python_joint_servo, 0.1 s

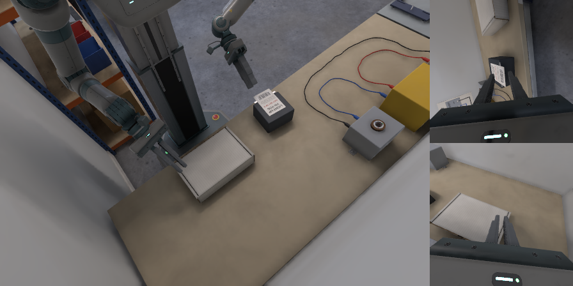R joints -29 11 -4 134 12 -56 -5, 413 -213 142, 72 19 -67, 26 -97 0, 12. L joints -11 52 -77 127 -64 -68 9, 282 212 109, 85 -13 -51, -51 2 -86, 40. Torso joints 916. Base. Camera 818 -243 908, -45 19 -87, 60 79 -14
right.servo_j([-0.500, 0.194, -0.063, 2.331, 0.213, -0.976, -0.089])
right.gripper.move(0.012)
left.servo_j([-0.199, 0.903, -1.339, 2.213, -1.109, -1.189, 0.156])
left.gripper.move(0.040)
torso.move(0.916)
base.move(0.000, 0.000, 0.000)

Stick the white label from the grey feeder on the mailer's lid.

right.servo_j([-0.499, 0.196, -0.063, 2.331, 0.216, -0.976, -0.089])
left.servo_j([-0.202, 0.945, -1.334, 2.196, -1.139, -1.172, 0.167])
